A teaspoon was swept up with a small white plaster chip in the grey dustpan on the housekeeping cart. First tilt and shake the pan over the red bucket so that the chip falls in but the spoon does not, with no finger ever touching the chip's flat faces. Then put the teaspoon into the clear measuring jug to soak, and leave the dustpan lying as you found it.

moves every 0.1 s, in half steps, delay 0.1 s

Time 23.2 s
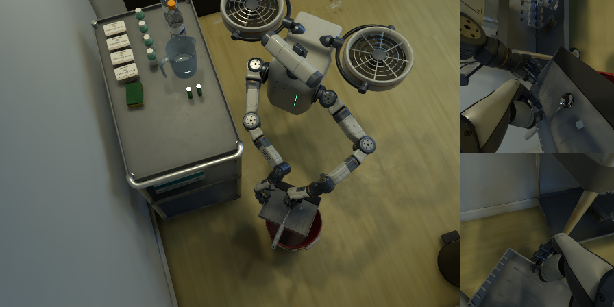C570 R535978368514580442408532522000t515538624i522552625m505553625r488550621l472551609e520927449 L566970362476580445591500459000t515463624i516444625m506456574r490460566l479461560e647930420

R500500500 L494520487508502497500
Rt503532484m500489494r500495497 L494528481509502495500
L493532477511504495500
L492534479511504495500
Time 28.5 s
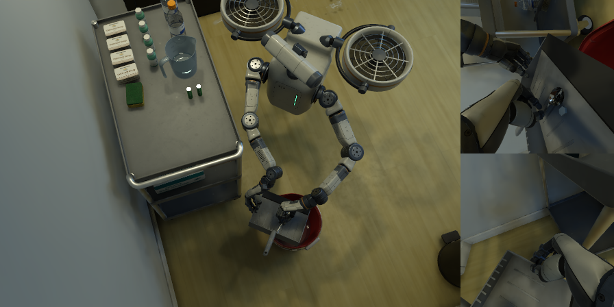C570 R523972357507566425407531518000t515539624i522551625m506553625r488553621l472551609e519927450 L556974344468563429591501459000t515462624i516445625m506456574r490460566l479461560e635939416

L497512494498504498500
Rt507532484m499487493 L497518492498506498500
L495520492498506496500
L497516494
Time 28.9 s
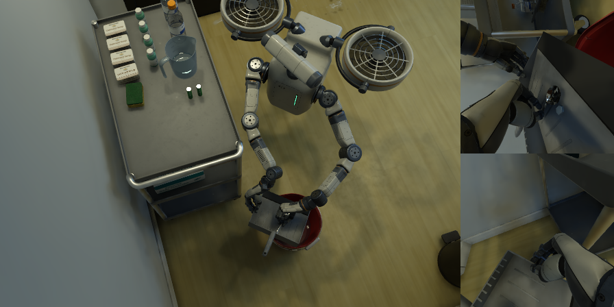C570 R523972357507567426406530518000t515538624i522551625m501554625r488552620l472551609e519927450 L555977342466562429590498456000t514461624i516445625m506456574r490460566l479461560e632940415

hold
hold
L500500500498500500500
R500492498494500499500 L498496496494500503500t503501501
R498484496488502501500 L495492494491502505500
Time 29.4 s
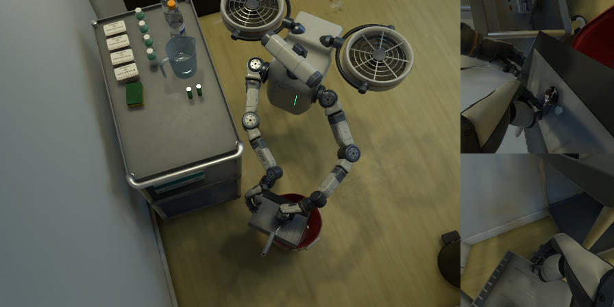C570 R523972357506566426406529518000t515538624i522551625m501554625r488552620l472551609e519927450 L555978342466561428589497455000t514461624i516445625m506456574r490460566l479461560e632941415

R496478496484504504500 L493486491487504510500
R495472494479504508500 L491480489481504512500
R495468494473504511500 L490474487476504515500
R497464494471504513500 L493470489472504515500t502498499
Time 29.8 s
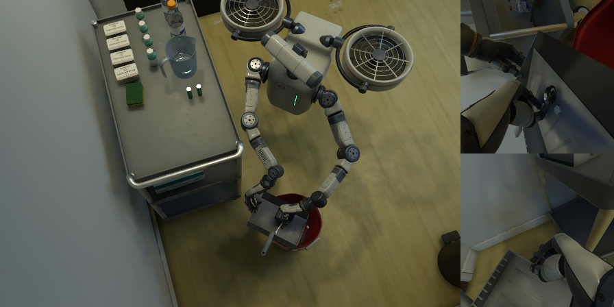C570 R522967356500557418405524517000t515538624i522551625m501554625r488552620l472551609e517926450 L554974339460549423588498453000t515464625i516444625m506456574r490460566l479461560e632944416

R502462496469502514500 L499470490472502517500
R508464497467500512500 L503470494472500517500t501497499
R510466499467498512500t506533483i499492496m504485492r501495498 L506470495470500517500i500501500
R510466501469498512500 L508470495470498516500
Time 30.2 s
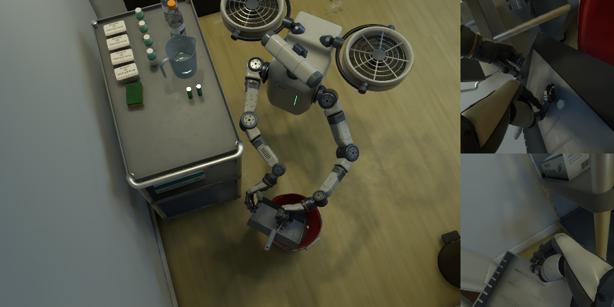C570 R522959355493537407402516514000t515538624i522551624m501554625r488553621l472551609e516926450 L553966337454526415588500452000t516463625i516444625m506456574r490460566l479461560e633950420

R510470499471498511500m503485491l501499500 L506474495474498515500
R510474499475498509500 L506476495477498513500t500497499
R508480499481498506500 L506482495481498510500
R504486502486498504500 L504488498487500508500
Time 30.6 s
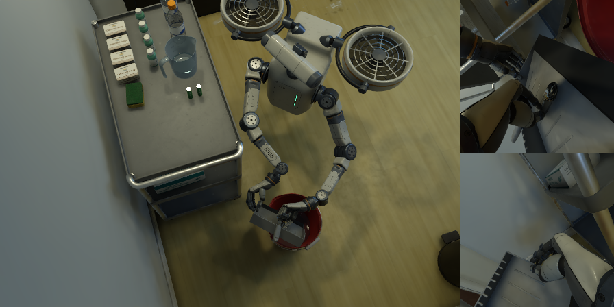C570 R524953354491518402401508511000t515538624i522551624m504554625r488554621l473551609e518925449 L555960336453505412588499453000t516462624i516444626m506456574r490460566l479461560e631956424

R505498506 L504500502i500502500
R505506506i498493497m501486492l500498499 L504506504
R500496496498500496500 L498496496t500497500
R495484489 L493484489
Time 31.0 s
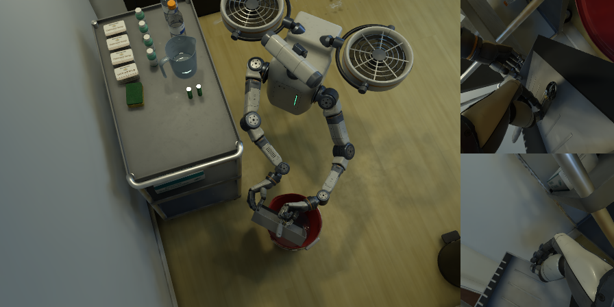C570 R525952355490515402401506511000t515538624i521551624m507553624r488554621l472551609e519925449 L555959337453501412588500453000t515462624i516444626m506456574r490460566l479461560e631957424

R498494498 L498494496i500502499
R507512511 L505512508t500497499
R502502504 L502504502
R495484491t508533483i500494498r500493497l502497499 L495484489
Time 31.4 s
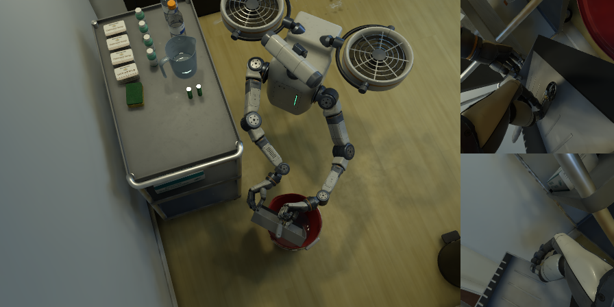C570 R525952355490514402401506511000t515538624i520551624m508553624r488554621l472551609e519925449 L555959337453501412588500453000t515462625i516444626m506456574r490460566l479461560e631957424

R495488492 L495490492i500503499
R502504504 L500506502
L502508504
hold
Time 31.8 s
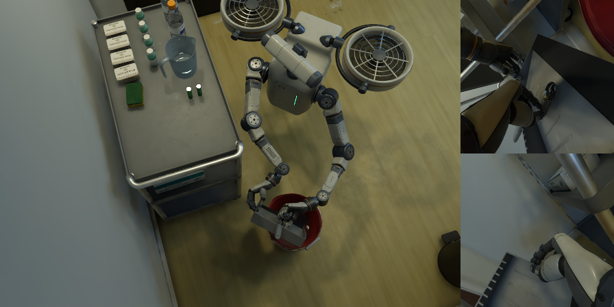C570 R525951354490514402401506511000t515538624i521551624m509553624r487554621l473550609e519924449 L555958336453501412588500453000t515462625i516444626m506456574r490460566l479461560e630956424

L500500500t501497499
hold
R502500500500498496500
R500504500503498494500 L498502500504500498500i501504499
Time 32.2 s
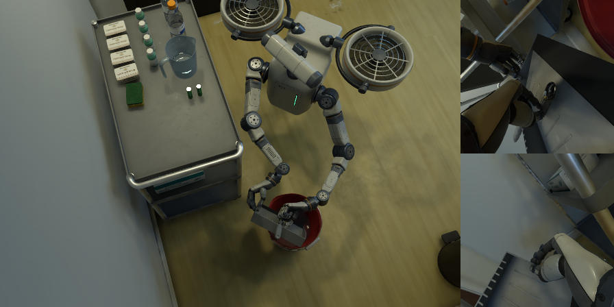C570 R524951354490514402401506511000t515538624i521551624m509552624r487554621l473550609e519924449 L555958336453501412588500453000t515462624i516444626m506456574r490460566l479461560e630956424

R498508500507498491500 L496506500508500495500
R496514502513498488500t509534482m496486492 L496512500513500492500
R494520503519498486500e482508502 L494520503519500490500
R492526501522500483500e484514504 L492524503524502485500t501497498
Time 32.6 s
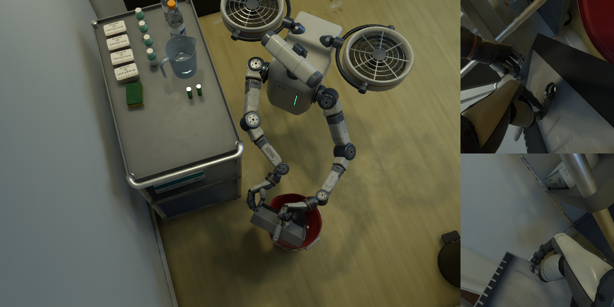C570 R524954354491523403401511512000t515537624i521551624m509553624r487554621l473550609e517925449 L554961336453510412588500453000t515462625i516445626m506456574r490460566l479461560e632953422

R490530501526500483500e490508501 L490528503528502483500i500503498
R492530501528498481500 L492530503528500485500t501496499
R492532501528498481500 L494530505528500485500
R496534504528498481500 L501532508528500483500t500496499i500504499
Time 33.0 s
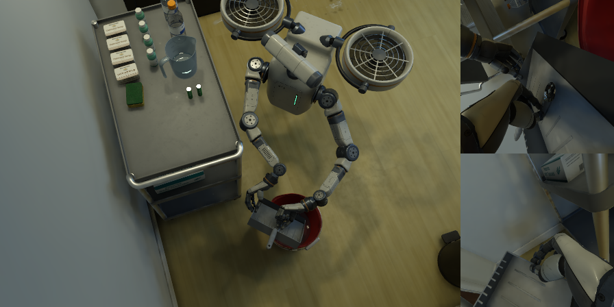C570 R522962355494544410403519516000t516538624i521551624m509553624r487553621l473549609e517926450 L553968338455533417588499452000t515463624i516445625m506456574r490460566l479461560e632946418

R505530509528496481500m496485491r502493497 L506528513528500485500t501491497i502509497m500500497r500500497l500500498
R514530515528496481500 L514528521530498484500t502486495i503515495l501500497
R522530520528496481500m497485492 L523526528530498484500t501487495i502513495m500500497r500500497
R529526527528496481500m498487493 L534518536530498484500t501495498i500506498m500500497r500500497l501499497
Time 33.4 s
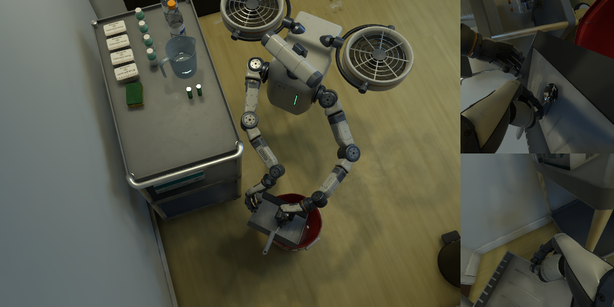C570 R524970358502563422406527520000t516538624i521551625m506553624r488553621l473549609e518926449 L555975341462556426588499453000t515457623i518450624m506456572r490460564l479461557e634940416

R536520532528496483500 L539508542531498486500t501499500i499501500m500500497r500500497
R536516532524496485500i500493497m500489495 L539498540527496489500t502501500i500499500m500500497r500500497l500500498
R532516531521496486500m501490496r500496498l499501500 L534494536523496489500t502503501i499495501m500500502r500500502l500500502
R525514525517498488500 L527494527517498492500t502502501r500500503
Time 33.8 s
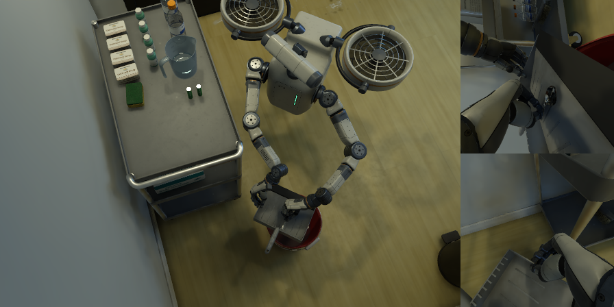C570 R531975365511577437408532523000t517539624i521553625m504553625r488551620l474548608e520925449 L564977351470573439590500455000t514460623i517448624m506456568r490460560l479460555e641935417

R516510516511498493500t506532483i499490496m501490495 L518494518513500494500l500500502
R511504507506500495500 L511484511m500500502r500500502l500500502
L511470507m500500502r500500502
R500498500500500498500i499491496m500489494 L515452508m500500502r500500502l500500502
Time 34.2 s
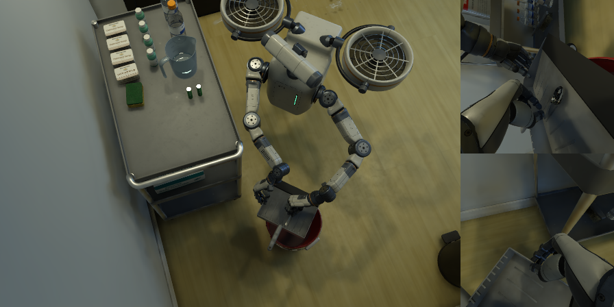C570 R535977368514581443409533525000t517539624i522553625m505553625r488551620l473549608e521925449 L568975355473579445590500456000t515462624i516444625m506456572r490460564l479460558e643932418

L521436512m500500502
L531430511
Rt505532483m501491495 L541430507
L543434503
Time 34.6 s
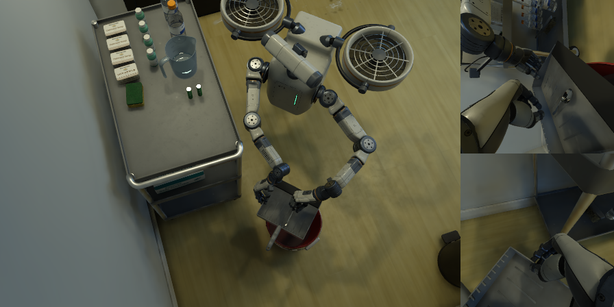C570 R535977368514581443409533525000t518539624i522553625m503553625r488550619l473549608e521925449 L574961357473579445590500456000t515462624i516444625m506456574r490460566l479460559e649926420

L543440503
L532456502
L522470502
L512484499
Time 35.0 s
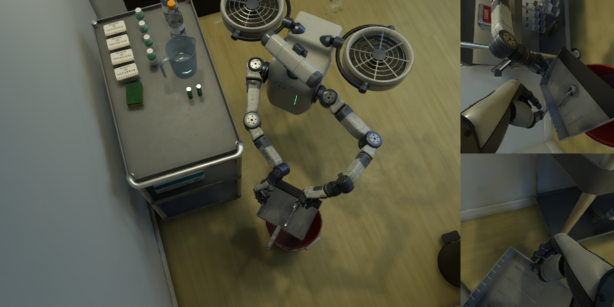C570 R535977368514581443409533525000t517539624i522553625m502553624r488550619l473549608e521925449 L582950357473579445590500456000t515462624i516444625m506456574r490460566l479460559e652923422

hold
Rt504532484i498489496r500498500 L500500500
hold
hold
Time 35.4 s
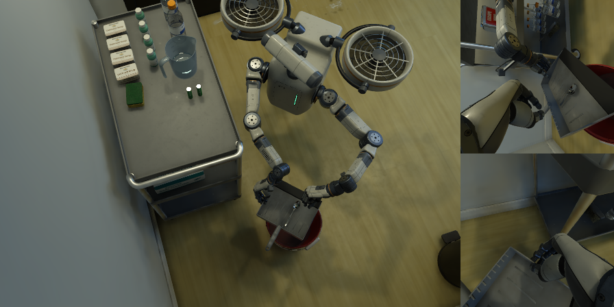C570 R535977368514581443409533525000t517540624i521554625m502553625r488550620l473549608e521925449 L583948357473579445590500456000t515462624i516444625m506456574r490460566l479460559e652922422

Rt503531484i500488495m502490495r501497499
hold
R500500500
hold
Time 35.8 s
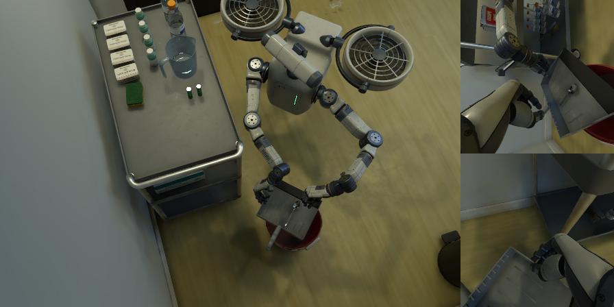C570 R535977368514581443409533525000t517539624i522553625m502553625r488550620l473549608e521925449 L583949357473579445590500456000t515462624i516444625m506456574r490460566l479460559e652922422

hold
hold
R500496500 L500498500
R500490500e498488498 L500492500e500494498
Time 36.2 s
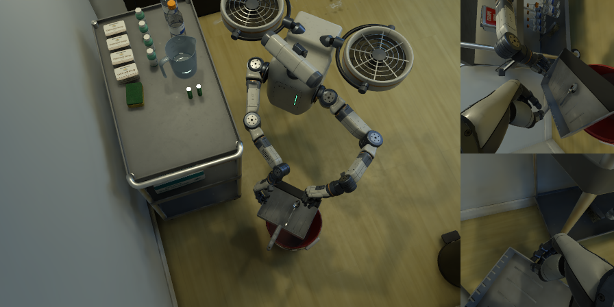C570 R535977369514581443409533525000t517539624i522553625m502553625r488550620l473549608e521925449 L583949357473579445590500456000t515462624i516444625m506456574r490460566l479460559e652922422

R500480500e500480498 L500482500e500484498
R500472500e500472498 L500474500e502474498
R500466500e500464500 L500466500e500464500
R500456498t502531483i498489495m503489494e500456500 L500458500e500456500
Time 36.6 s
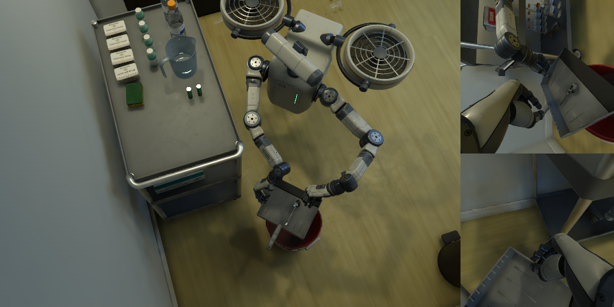C570 R535973369514581443409533525000t517539624i522553625m502553625r488550620l473549608e521919449 L583944357473579445590500456000t515462624i516444625m506456574r490460566l479460559e652917422

R502448500e498452500 L500450500e500452500
R500442500e496448498 L500442500e500450498
R500444500e496448498 L500444500e500452498
R500448500t502531484m500488494e496450500 L500450500e500454500
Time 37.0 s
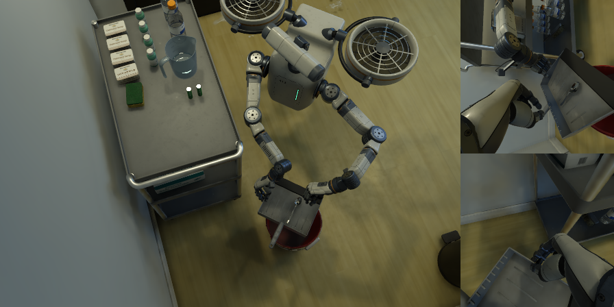C570 R535961368514581443409533525000t516539624i521553625m505553625r488552621l473549608e521908449 L583932357473579445590500456000t515462624i516444625m506456574r490460566l479460559e652906422

R500454500e498456500 L500456500e500456500
R500452500e498454500 L500452500e500454500
R500454500e498454500 L500454500e500454500
R500454500e498456500 L500456500e500456500
